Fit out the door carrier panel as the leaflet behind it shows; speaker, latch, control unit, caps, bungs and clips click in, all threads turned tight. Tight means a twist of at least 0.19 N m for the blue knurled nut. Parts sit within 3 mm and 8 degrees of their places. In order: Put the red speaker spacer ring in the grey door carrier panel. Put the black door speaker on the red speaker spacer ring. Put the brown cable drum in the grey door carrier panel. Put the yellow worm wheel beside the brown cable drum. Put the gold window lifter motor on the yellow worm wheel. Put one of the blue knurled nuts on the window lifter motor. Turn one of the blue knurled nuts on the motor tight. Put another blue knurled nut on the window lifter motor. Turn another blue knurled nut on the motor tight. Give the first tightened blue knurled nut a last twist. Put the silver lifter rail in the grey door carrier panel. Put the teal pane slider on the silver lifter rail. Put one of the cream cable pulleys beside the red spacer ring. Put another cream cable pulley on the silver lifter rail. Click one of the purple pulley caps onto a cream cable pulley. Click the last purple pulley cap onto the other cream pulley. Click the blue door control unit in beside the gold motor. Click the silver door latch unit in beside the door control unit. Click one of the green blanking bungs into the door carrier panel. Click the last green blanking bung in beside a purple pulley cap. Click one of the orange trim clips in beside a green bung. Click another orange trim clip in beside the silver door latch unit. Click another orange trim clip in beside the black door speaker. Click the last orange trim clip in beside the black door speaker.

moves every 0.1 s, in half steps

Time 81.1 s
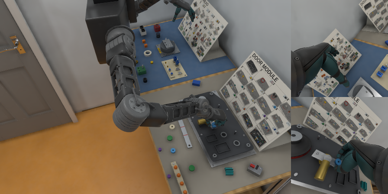C550 R565751412500600501598500522029t515525624i524569625m506569625r490541566e475656364 L541710579500600499400500508096t515512623i521394624m504394625r487393622e455713623

R500500498500456500500
R502500498500456500500
R502500498500456500500
R502500500500456500500
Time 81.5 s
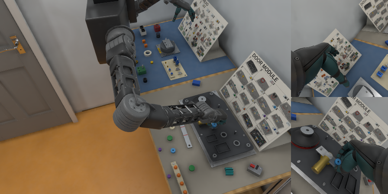C550 R565751411500600501586500550029t515525624i524569625m506569625r490541566e476656364 L541710579500600499400500508096t515512623i521394624m504394625r487393622e455713623

R500500500500454500500
R500500502500454500500
R500500500500450500500
R500500500500436500500
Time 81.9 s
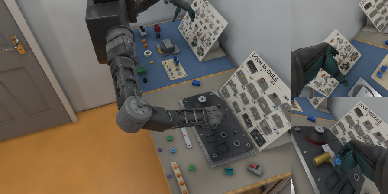C550 R565751411499600501569500572029t515525624i524569625m506569625r490541566e478660364 L541710579500600499400500508096t515512623i521394624m504394625r487393622e455713623

R502500500500418500500
R502500502500402500500e549558521
R502502502500392500500
R502500502500386500500
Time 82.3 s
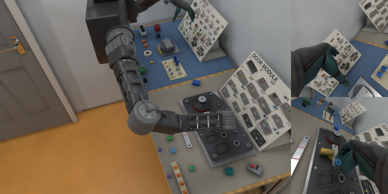C550 R565751411499600502507499600029t515525624i524569625m506569625r490541566e487670368 L541710579500600499400500508096t515512623i521394624m504394625r487393622e455713623

R502504500498384502500
R502504500496384502500t500504500i500496500m500496500
R502504500496384500500
R500504500496396500500m500496500
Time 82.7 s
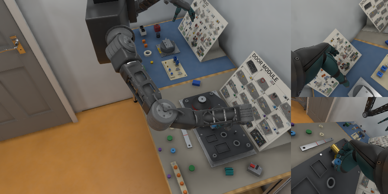C550 R566751412499600501433498574023t515528624i524566625m506566625r490541566e502681379 L541710579500600499400500508096t515512623i521394624m504394625r487393622e455713623

R500504500496416500500t500503500i500496500m500495500e546506535
R500504500496462500500t500503500i500496500
R500502498498514500500t499498500i500496500m500496500
R498502496498564500500t499499500i499500500m499500500
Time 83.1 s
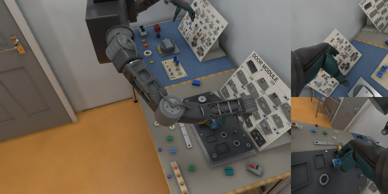C550 R566752412499600500414499551018t515529624i524563625m507562625r490541566e507682383 L541710579500600499400500508096t515512623i521394624m504394625r487393622e455713623

R498502496498596500500t501506499i499498499m500498499
R500502496500612500500t502514496i499495498m500494497r500500497
R500500496500616500500t502518495i499492498m500491497
R500500498502618498500t502515495i499493498m499491496r500500497
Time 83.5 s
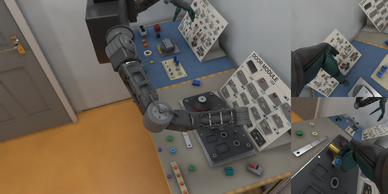C550 R565752412498600500468499595016t515531624i524562625m507562625r490541563e495678374 L541710579500600499400500508096t515512623i521394624m504394625r487393622e455713623

R498500498502618498500i499493498m499490496r500500497
R498498498502612498500t502515496
R500498498500600500500r500500497
R498500498500590500500r500501497
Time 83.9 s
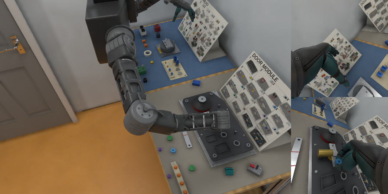C550 R565752412499600501542500591015t514531624i524562625m506562625r490541560e481665366 L541710579500600499400500508096t515512623i521394624m504394625r487393622e455713623

R498500498500574498500
R498500500502558498500i498493498r500501497
R498500500502546498500
R498500500500544498500
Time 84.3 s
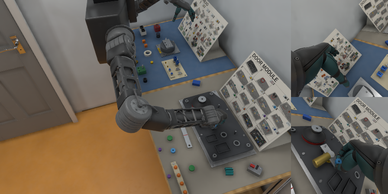C550 R565752411500600502577499564015t515532624i524562625m506562625r490542557e477658364 L541710579500600499400500508096t515512623i521394624m504394625r487393622e455713623

R498500500500544500500i499492497r500501499
R498500500500544500500
R498500500502544500500
R498500502500544500500
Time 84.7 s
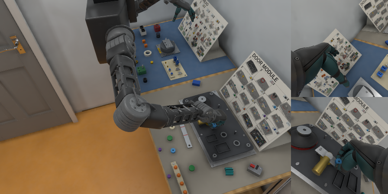C550 R565752411500600501593499537015t514532624i524562625m506562625r490543556e476656364 L541710579500600499400500508096t515512623i521394624m504394625r487393622e455713623

R498500502500544500500
R498500502500544500500
R498500502502556500500
R500500502502578500500
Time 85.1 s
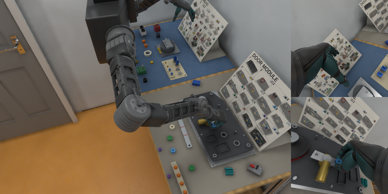C550 R565752412501600501600499505015t514532624i524562625m506562625r490543556e476657364 L541710579500600499400500508096t515512623i521394624m504394625r487393622e455713623

R500500502500598500500
R500500502500608500500e541570518
R500500502500614500500
R502498502500616500500
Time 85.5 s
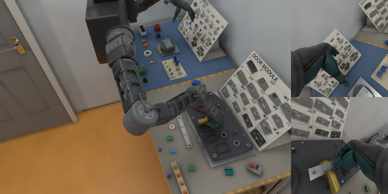C550 R565752412502600501579499438015t514531624i524561625m506561625r490543556e483670367 L541710579500600499400500508096t515512623i521394624m504394625r487393622e455713623

R500500502500618500500
R502500502500618502500
R502500502500610502500t502510497i499496499m500494498
R500500502500592502500t501502500i500499500m500499500e549554553
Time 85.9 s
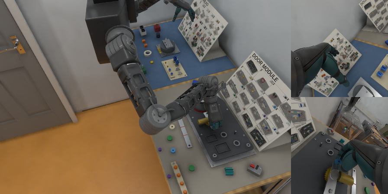C550 R565752412502600500510500401015t514531624i524561624m506562625r490543556e495687377 L541710579500600499400500508096t515512623i521394624m504394625r487393622e455713623

R500500502498568502500t501499500i500502500m500501500
R500500502500536502500t501497500i500504500m500503500
R500500502500512502500t501495500i500506500m500506500r500500501
Rt501495500i500507500m500506499r500498505
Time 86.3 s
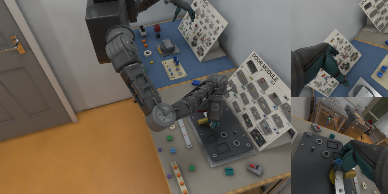C550 R565752412502600499479499402022t514528624i524565625m506565625r490543556e499692382 L541710579500600499400500508096t515512623i521394624m504394625r487393622e455713623

R500500502i500504501r500497506
Rm500501500r500498507
Rr500499505
Ri499499500r500500504
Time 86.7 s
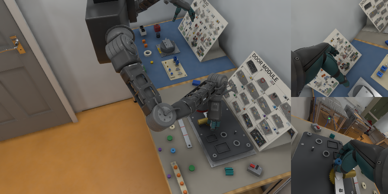C550 R565752412501600499480499402030t515525624i524569626m506569625r490540564e499692383 L541710579500600499400500508096t515512623i521394624m504394625r487393622e455713623

hold
hold
hold
R500498500500476500500
R500498500500448500500
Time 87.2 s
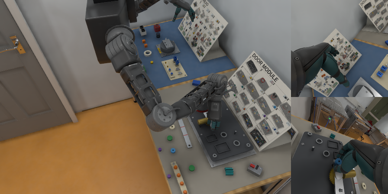C550 R566752412501600499480499402029t515524624i523568626m506569625r490540566e499691382 L541710579500600499400500508096t515512623i521394624m504394625r487393622e455713623

R498498498500416500500
R496498498500398500500
R496498498500386500500
R498496500500384500500
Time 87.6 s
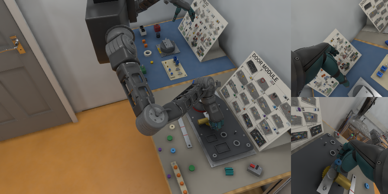C550 R565751412502600500549499413028t515525624i523568626m506569625r490540566e489679372 L541710579500600499400500508096t515512623i521394624m504394625r487393622e455713623

R498498500500384500500
R498498500500384500500
R498498498500392500500
R498498498502402500500
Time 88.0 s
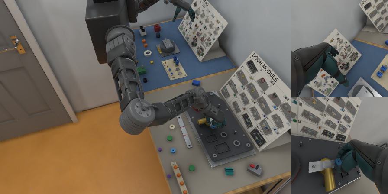C550 R565751412500600500596500473029t515525624i523568626m506569625r490540566e478662365 L541710579500600499400500508096t515512623i521394624m504394625r487393622e455713623

R500498498502416500500
R502498498502434500500
R502500498502450498500
R502500498502456498500
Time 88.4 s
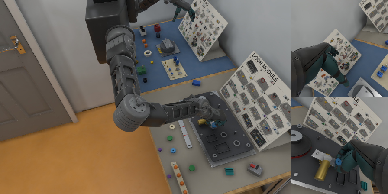C550 R565751412500600501598499522029t515525624i523568626m506569625r490540566e475656364 L541710579500600499400500508096t515512623i521394624m504394625r487393622e455713623

R500500498500456500500
R502498498500456500500
R502500500500456500500
R502500500500456500500
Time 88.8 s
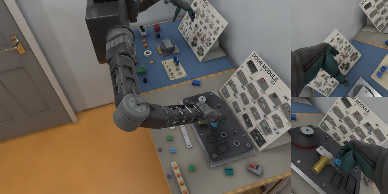C550 R565751411500600502586499550029t515525624i523568626m506569625r490540566e476656364 L541710579500600499400500508096t515512623i521394624m504394625r487393622e455713623

R500500500498456500500
R500500500500456500500
R500500500500452500500
R500500500500436500500
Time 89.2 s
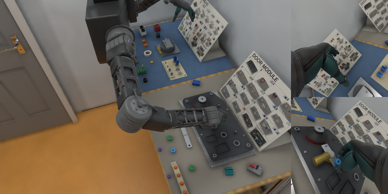C550 R565751411500600501566499575029t515525624i523568626m506569625r490540566e478659364 L541710579500600499400500508096t515512623i521394624m504394625r487393622e455713623

R502500502500420500500
R502500502500404500500e549562521
R502500502498394502500
R502498500498386500500
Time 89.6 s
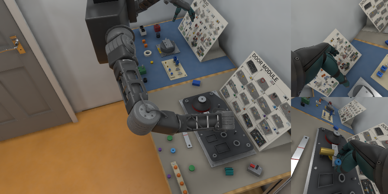C550 R565751412499600501509499600029t515525624i523568626m506569625r490540566e486671368 L541710579500600499400500508096t515512623i521394624m504394625r487393622e455713623

R502502500498384502500
R500504500498384502500t500504500i500495500m500495500
R502504502498384500500e579532555
R502504500498394500500t500504500i500494500m500495500
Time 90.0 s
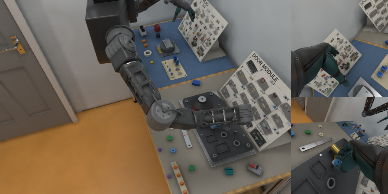C550 R565751412499600501434498575023t515527624i523565626m506565625r490540566e502681379 L541710579500600499400500508096t515512623i521394624m504394625r487393622e455713623

R502504498496414500500t500504500i500494500m500495500
Rt500504500i500499500m500495500
R500504498496510500500t500499500m500495500
R500502496498560500500t500505499i499495499m500499499
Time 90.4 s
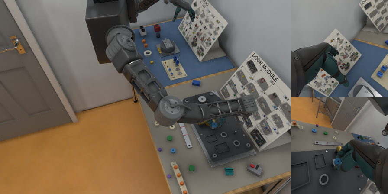C550 R566752412499600500413499549018t515529625i524563626m506561626r490540566e507683383 L541710579500600499400500508096t515512623i521394624m504394625r487393622e455713623

R500502496498594500500t501512496i499491497m500496497r500500497
R500502496500610500500t502518495i499489497m500493496e431470448
R500502496500616500500r500500497
R498500496500618500500m500492497r500500497
